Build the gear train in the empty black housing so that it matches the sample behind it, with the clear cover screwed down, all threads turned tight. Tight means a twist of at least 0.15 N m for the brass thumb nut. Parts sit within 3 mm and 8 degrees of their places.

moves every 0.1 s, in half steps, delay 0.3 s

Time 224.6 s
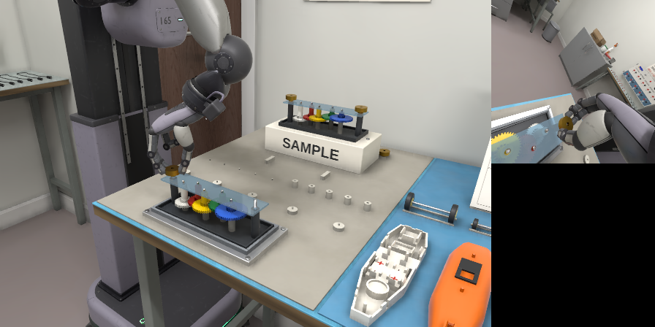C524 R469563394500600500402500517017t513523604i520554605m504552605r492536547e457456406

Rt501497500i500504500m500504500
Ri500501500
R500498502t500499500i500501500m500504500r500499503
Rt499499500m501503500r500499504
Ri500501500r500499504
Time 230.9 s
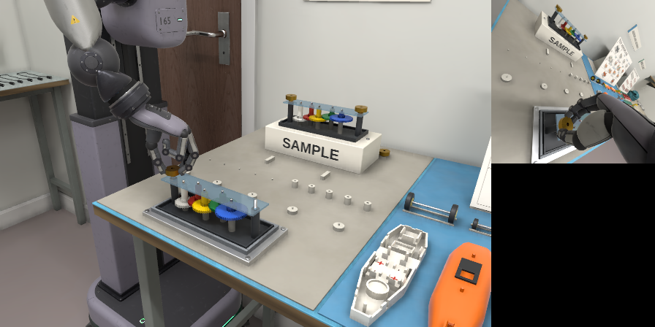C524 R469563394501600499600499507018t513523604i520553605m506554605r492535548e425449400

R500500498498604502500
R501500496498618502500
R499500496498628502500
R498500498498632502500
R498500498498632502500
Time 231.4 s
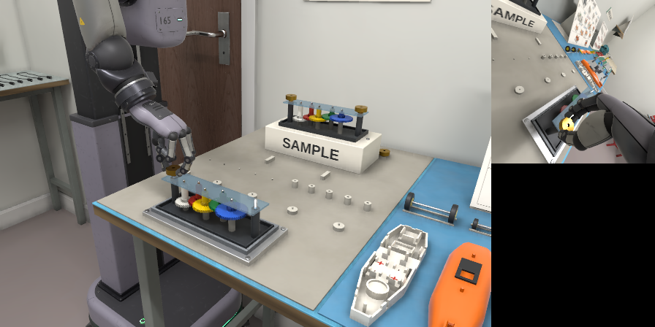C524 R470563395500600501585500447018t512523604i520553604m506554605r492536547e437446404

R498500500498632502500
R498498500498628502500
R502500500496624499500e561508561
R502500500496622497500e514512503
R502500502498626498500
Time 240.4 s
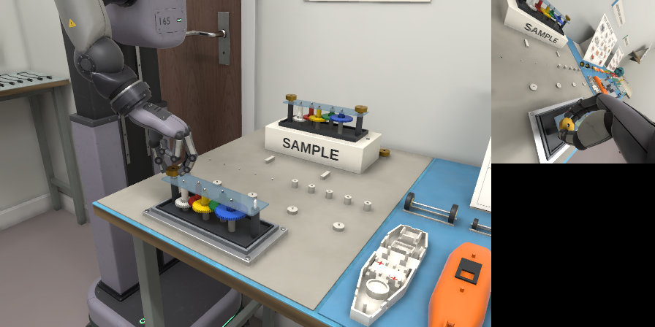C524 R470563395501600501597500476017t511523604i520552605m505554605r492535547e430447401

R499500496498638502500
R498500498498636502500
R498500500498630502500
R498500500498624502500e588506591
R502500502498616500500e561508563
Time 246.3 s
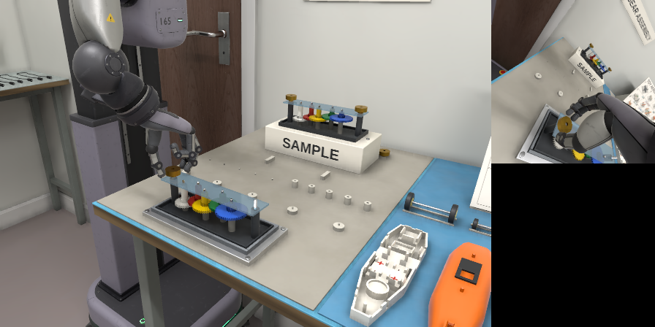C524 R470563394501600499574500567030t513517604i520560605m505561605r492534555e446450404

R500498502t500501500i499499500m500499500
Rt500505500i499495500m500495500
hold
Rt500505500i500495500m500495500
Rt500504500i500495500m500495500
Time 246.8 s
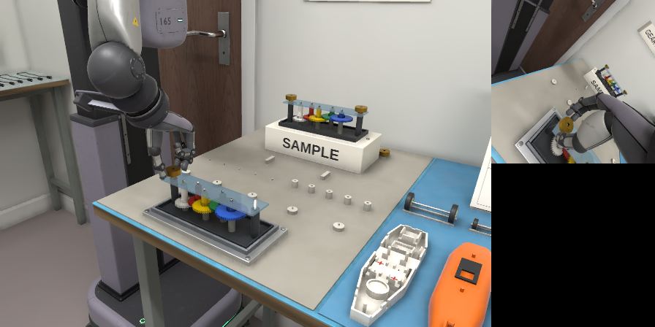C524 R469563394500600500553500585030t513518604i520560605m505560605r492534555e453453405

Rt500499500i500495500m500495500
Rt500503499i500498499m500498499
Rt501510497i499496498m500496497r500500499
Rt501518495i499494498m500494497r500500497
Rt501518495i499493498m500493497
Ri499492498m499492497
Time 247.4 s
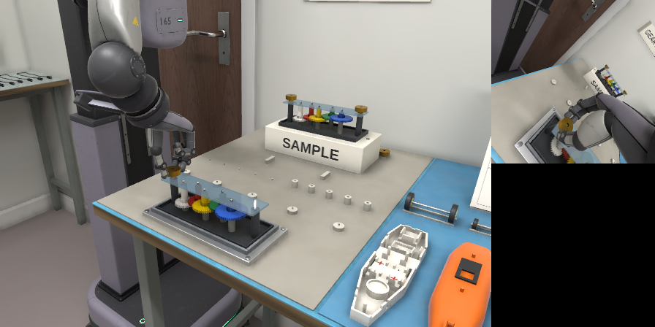C524 R469563395500600500553500585021t513520605i520554606m505554606r492534555e453453405

Rr500500498
R502500502r500500498
R502500502500516500500t500511497i499494498m500494498r500500498
R502500502500540500500r500500498
R502500502500574500500t500512497r500500498e449480488
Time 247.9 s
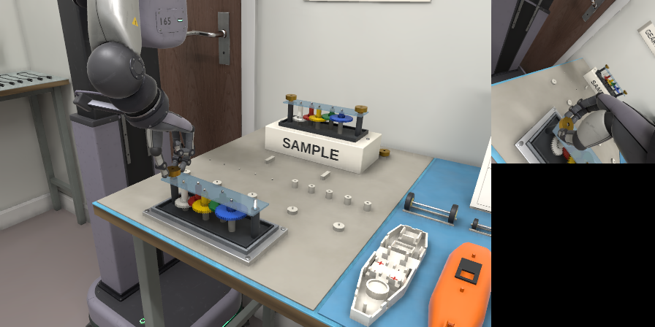C524 R469563394500600500553500585018t513524604i520554605m505554605r492534552e453453405

R502500502500602500500r500500498
R502500500500612500500t500512497i499495499r500501498
R502500500500606500500t500514496m500494498e400480480
R502500498500596500500t501515495i499494498m500493497e382494477
R504500501502588500500t501517495i499493498m500492497r500501499
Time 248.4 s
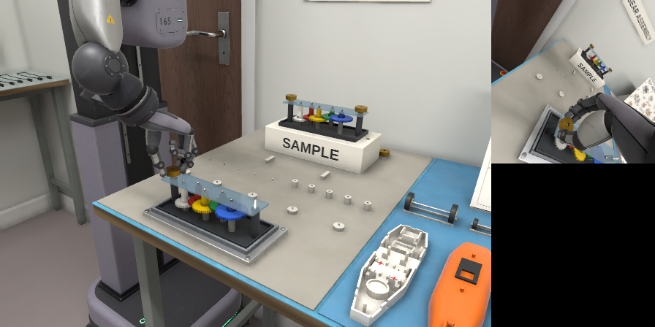C524 R469563395501600500584500554018t513523604i520553605m505554605r492534549e446451404

R504500503502582500500
R504500503502580502500
R504500501502586502500
R502500498500602502500
R500500498498618502500
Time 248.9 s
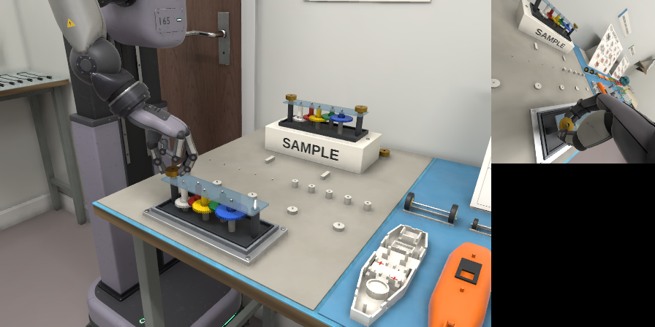C524 R469563395501600500599499489018t512523604i520553605m505554605r492536547e428448400

R499500496498628502500
R499500496498632502500
R498500498498634502500
R498500500498632502500t504518494
R498500500498624502500e591504585
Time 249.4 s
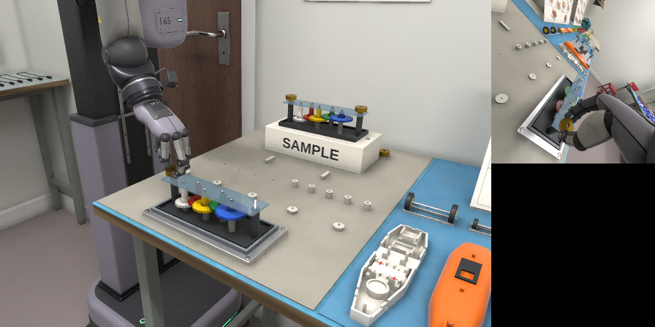C524 R470563394500600501562501422018t511523604i520552605m506554605r492536547e448446408

R500500500498618500500e571508575
R502500500498614500500e532510527
R502500500498614498500
R500502502500620500500
R500502502502626500500
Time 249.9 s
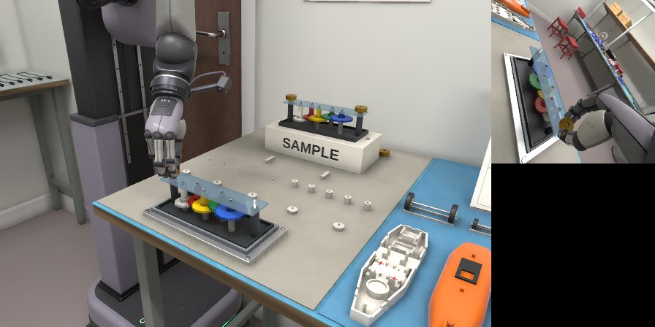C524 R469563394499600500477500403017t513523604i520553605m506554605r492536547e467446424

R499500504502630500500
R499500504502632500500
R498500502502622500500
R498500502502606500500
R498500502502576500500
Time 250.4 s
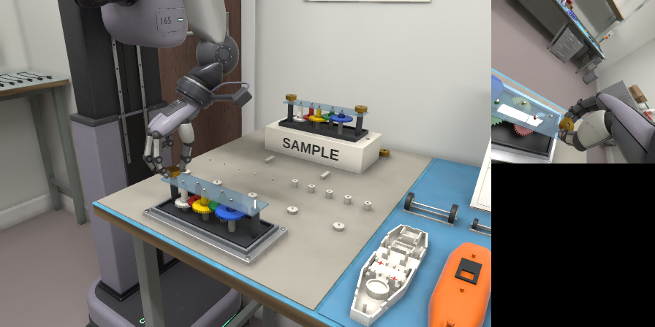C524 R469563394500600499410500456017t512523604i520553605m505554605r492536547e465450417

hold
R500498502500518500500
hold
hold
hold
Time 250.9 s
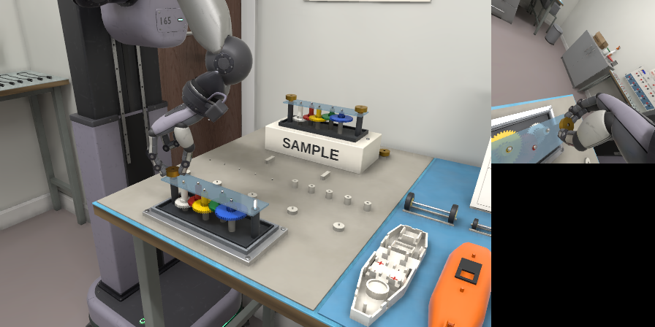C524 R469563394500600500401500515017t513523604i520553605m505554605r492536547e459456407

hold
hold
R498498502
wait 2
Rt502512497i499495498m499494498
Rt501503499i500499499m500498499
Rt500499500i500501500m500501500
Rt500498500i500503500m501503500
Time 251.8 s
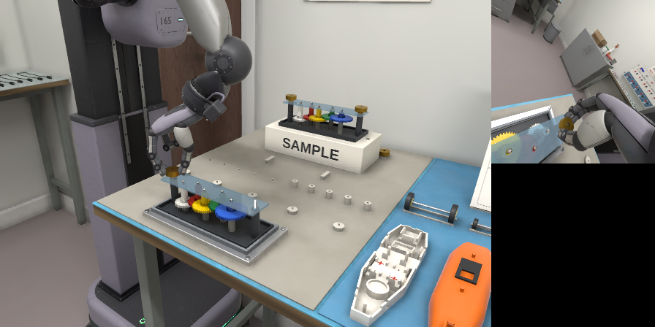C524 R469563394500600500401500516018t513523604i520553605m505554605r492536547e458456407

Rt500498500i500504500m500504500
Rt500497500i500505500m500505500
Rm500503500
hold
Ri500502500m500501500r500499504
hold
R502498502500494500500r500500505
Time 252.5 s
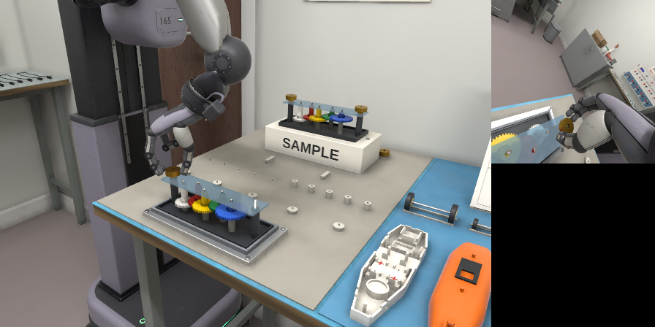C524 R469563394500600500401500516027t512519604i520558605m505559605r492536547e458456407

R502498502500472500500r500499505
R502498502500444500500
R500498502500412500500r500499503e528474542
R502498502498388500500
R502496502498376500500
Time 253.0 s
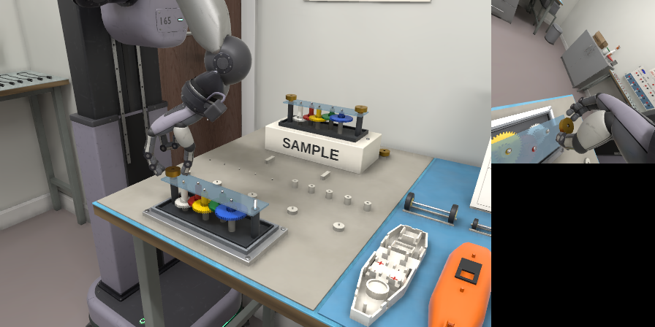C524 R469563394500600500401500512030t512518604i520560605m505560605r492535552e458455407

R501496504500372500500
R501498504500378502500
R501498504500384502500e544480578
R501498504500390500500
R499498506502394502500
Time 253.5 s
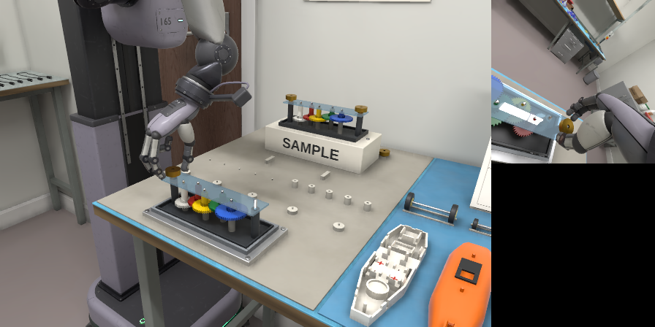C524 R469563394500600500420500439030t512518604i520560605m505560605r492534555e465449418

R499500506502394500500
R501500504502388500500
R503500505502378498500
R505500507500372498500
R505500507501368496500
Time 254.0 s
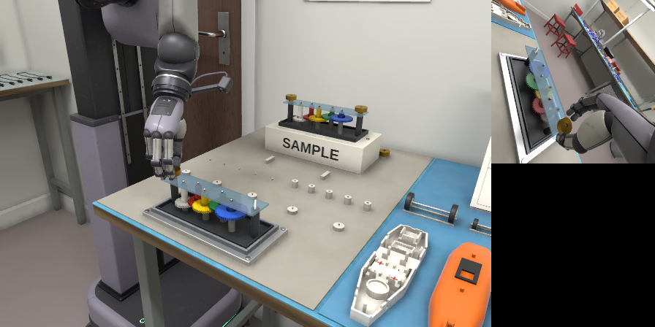C524 R469563394499600500489499401030t512518604i520560605m505560605r492534555e468446425

R503498507501368496500
R501498504500370498500
R499498504498382500500
R498498502498396500500e390514458
R498498500498408500500e403520467
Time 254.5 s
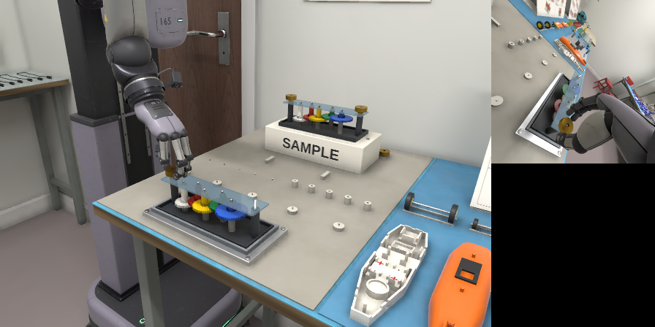C524 R470563394500600501571501430030t512518604i520560605m505560605r492534555e449445409

R497500495496414499500e465514483
R497500495496416499500e542508502
R498500502498412502500
R499500506502400502500
R498500508502386502500
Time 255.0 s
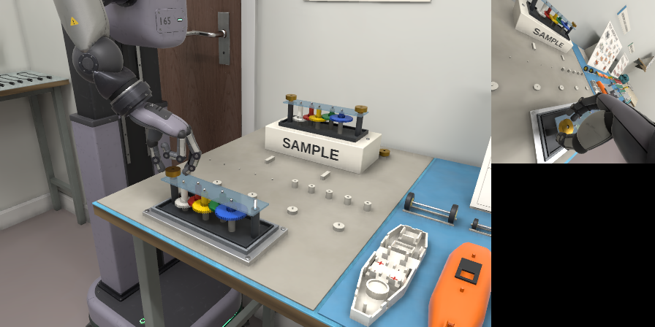C524 R470563395501600500600499498030t512518604i520560605m505560605r492534555e429448401

R495500505502390502500
R495500503502404502500
R497500504502436502500
hold
R499498504500488500500
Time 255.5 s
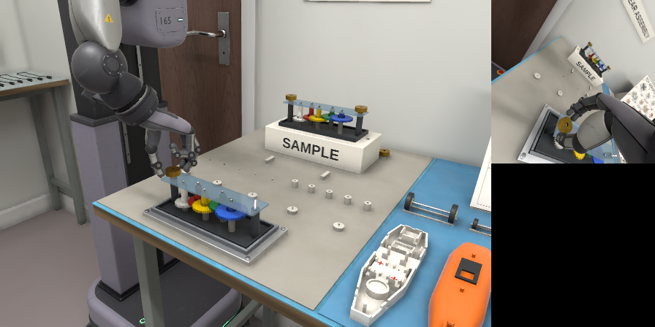C524 R469563394501600499576500565030t512518604i520560605m505560605r492534555e448451404

R500498502t500503500i500498500m500497500
Rt500504500i500496500m500495500
Rt500504500m500495500
Rt500504500i500496500m500495500
Rt500504500i500496500m499500500
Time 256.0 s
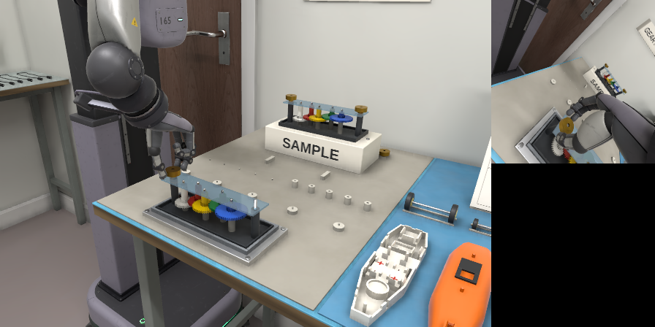C524 R469563395500600500555500584029t512518604i520560605m505560605r492534555e454453405

Rt500499500
Ri500496500m500501499
Rt501506499i500499500m500496499
Rt501512497i499496499m500493498r500500498
Rt501509498i499498499m500495499
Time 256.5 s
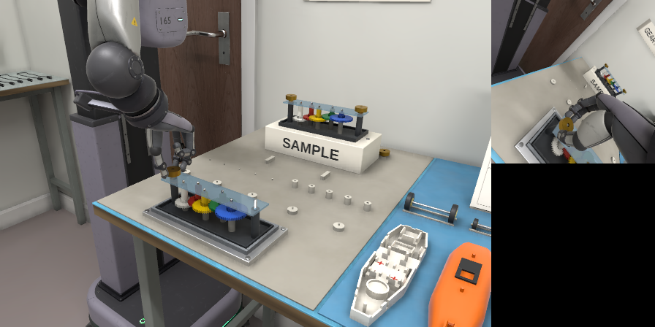C524 R469563395500600500555500584022t512521604i520555605m505557606r492534555e453453405

Rt501509498i499496499m500495499r500500497
Rt501510497i499495498m500494498
Rt501511497r500500498
Rt501512497i499494498m500493497r500500498
R500500502500502500500r500500498
R502500502500524500500r500500498
R502500502500552500500t501513497m500493498r500500498e465486491
R502500502498586500500r500500498
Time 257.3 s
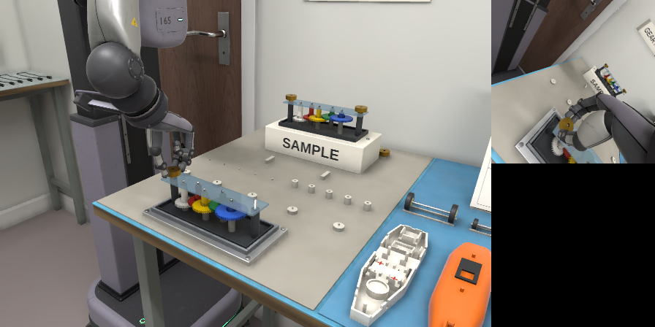C524 R469563395500600500555500584019t512523604i520554605m505555605r492534551e453453405

R502500500498608500500r500501498
R502500500500612500500t501514496e404476481
R500500500502604500500t501516495i499493498m500493497
R502500500502594500500t501517495m500492497r499501499e396494480
R502500502502586500500
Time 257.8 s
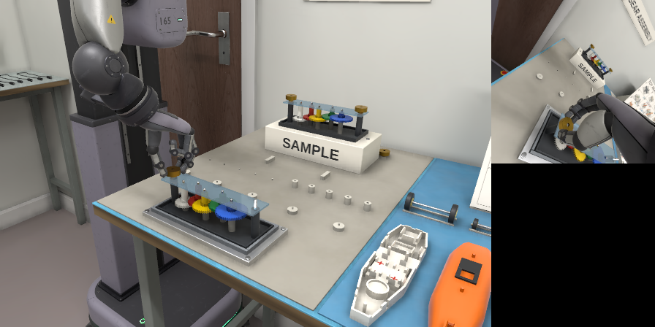C524 R469563395501600499584500554018t512523604i520554605m505554605r492534548e446450404

R501500504502584500500
R502500502502584500500
R502500500500596502500
R500500498500612502500
R500500498498624502500
